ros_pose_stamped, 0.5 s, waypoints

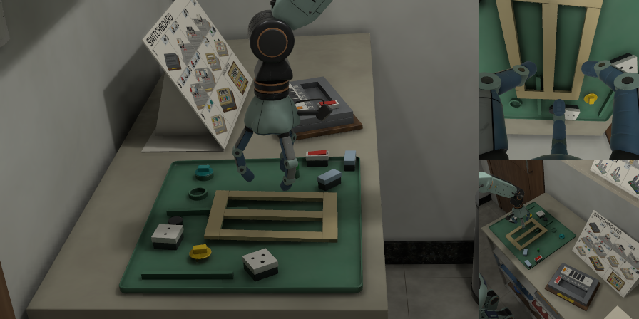R 443 81 112, 5 3 -100, 42 91 5, 66, tips 0 -41 147, 35 20 147, -35 21 146. Base. Camera 293 1327 770, 15 -88 -45, -99 -12 -9
pose: {position: {x: 0.4433, y: 0.0815, z: 0.1115}, orientation: {x: 0.216, y: 0.976, z: 0.021, w: 0.023}}
gripper: {position: 0.0657}
thumb: {thumb_x: 0.0000, thumb_y: -0.0406, thumb_z: 0.1467}
index: {index_x: 0.0354, index_y: 0.0202, index_z: 0.1470}
middle: {middle_x: -0.0355, middle_y: 0.0207, middle_z: 0.1465}
base: {forward: 0.0000, left: 0.0000, turn_left: 0.000}

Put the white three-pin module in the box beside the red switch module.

pose: {position: {x: 0.4698, y: 0.2214, z: 0.0942}, orientation: {x: 0.008, y: 0.999, z: 0.022, w: 0.032}}
gripper: {position: 0.0655}
thumb: {thumb_x: 0.0000, thumb_y: -0.0411, thumb_z: 0.1472}
index: {index_x: 0.0358, index_y: 0.0203, index_z: 0.1471}
middle: {middle_x: -0.0351, middle_y: 0.0200, middle_z: 0.1469}
base: {forward: 0.0001, left: -0.0001, turn_left: 0.000}
